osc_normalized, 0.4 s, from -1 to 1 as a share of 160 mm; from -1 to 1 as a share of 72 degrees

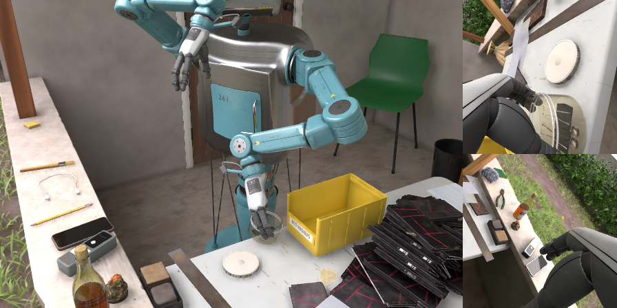R 407 43 419, 0 0 -100, 100 0 0, 96, tips 15 -12 123, 21 106 124, 4 106 125. L 436 293 58, -23 27 -93, -83 -56 4, 78, tips 15 1 126, 21 -92 125, 4 -92 125. Camera 1339 801 816, -73 -50 -46, -56 83 -1

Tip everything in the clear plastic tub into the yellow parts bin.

[0.000, 0.000, 0.000, 0.000, 0.000, 0.000, -1.00, 0.000, 0.000, 0.000, 0.000, 0.000, 0.000, 0.000, 0.000, 0.000, 0.021, 0.108, 0.122, -0.204, -0.084, 0.043, -0.33, 0.000, 0.000, 0.000, 0.000, 0.000, 0.000, 0.000, 0.000, 0.000]
